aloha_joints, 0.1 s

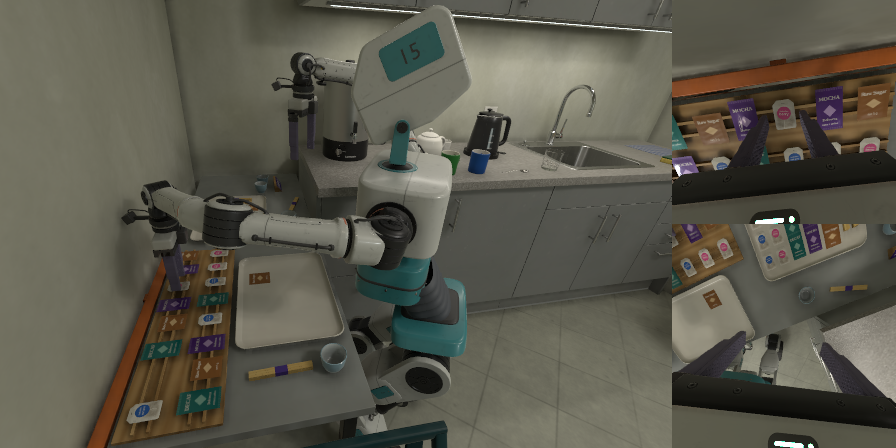R joints 152 29 -123 88 -39 97 -134, 404 -175 331, 0 0 -100, 0 -100 0, 128. L joints 101 27 -111 56 -73 82 -123, 607 247 46, 0 0 -100, 51 -86 0, 53. Torso joints 230. Base. Camera -18 832 650, 25 -84 -48, -95 -31 5
[1.757, 0.468, -1.939, 0.986, -1.273, 1.430, -2.143, 0.42, 2.656, 0.514, -2.152, 1.541, -0.687, 1.700, -2.339, 1.00, 0.230, 0.000, 0.000, 0.000]

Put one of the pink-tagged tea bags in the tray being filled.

[1.736, 0.464, -1.941, 0.980, -1.281, 1.410, -2.143, 0.42, 2.656, 0.514, -2.152, 1.541, -0.687, 1.700, -2.339, 1.00, 0.230, 0.000, 0.000, 0.000]
